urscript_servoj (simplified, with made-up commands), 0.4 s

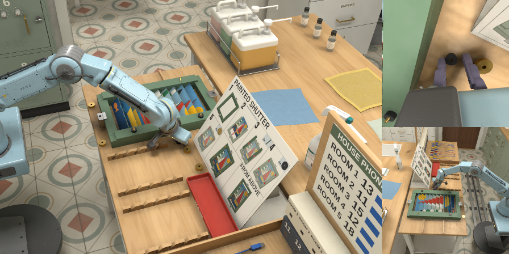R joints 20 57 -7 71 22 53 -94, 711 -213 856, 33 21 -92, 54 -84 0, 31. Torso joints 495. Base. Camera 329 -1312 1968, 28 69 -67, 93 -36 2
servoj([0.3484, 0.9869, -0.1149, 1.2376, 0.3796, 0.9169, -1.6365])
rq_move(146)
set_torso([0.495])
set_base([0.000, 0.000, 0.0000])

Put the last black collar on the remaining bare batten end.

servoj([0.3422, 0.9870, -0.1218, 1.2361, 0.3737, 0.9173, -1.6300])
rq_move(255)
set_base([0.000, 0.000, 0.0002])
